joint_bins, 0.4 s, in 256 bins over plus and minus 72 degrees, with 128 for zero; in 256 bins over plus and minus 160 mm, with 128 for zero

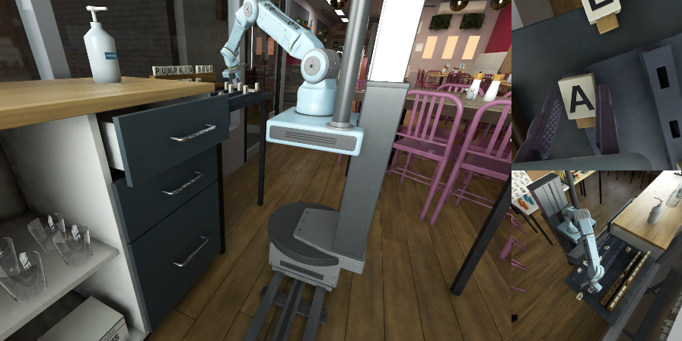R joints 20 53 -14 76 -30 50 -115, 608 -365 836, -3 -41 -91, -100 5 0, 37. Torso joints 453. Base. Camera -127 988 982, 37 -83 -42, -91 -42 3

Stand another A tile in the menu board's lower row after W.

128 127 128 128 128 128 128 130 128 128 128 128
